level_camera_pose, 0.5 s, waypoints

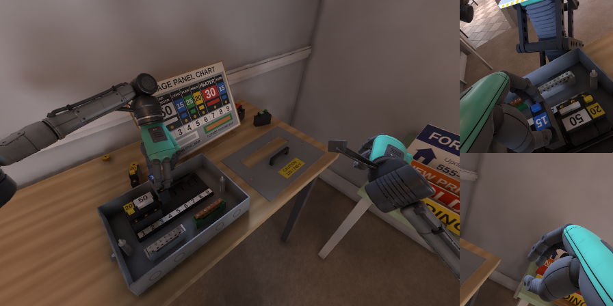R 334 351 361, 14 83 54, 62 -50 60, 20, tips 15 29 124, 24 64 125, 6 65 126, -10 40 66, -21 39 60. L -186 396 332, -17 98 -14, -63 1 78, 38, tips 15 -19 124, 25 -72 126, 7 -73 125, -10 -42 56, -22 -41 51. Base. Camera 533, 0 68 73, 100 -1 0
R584588340514583554562450560020t500500500i500500500m500500500r500500500l500500500 L454599333483598486437501578038t500500500i500500500m500500500r500500500l500500500 B500500500

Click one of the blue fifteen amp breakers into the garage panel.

R583588340514583554562451561020l501500499 L454608333483598486437501578024t502472493i498515497m499513496
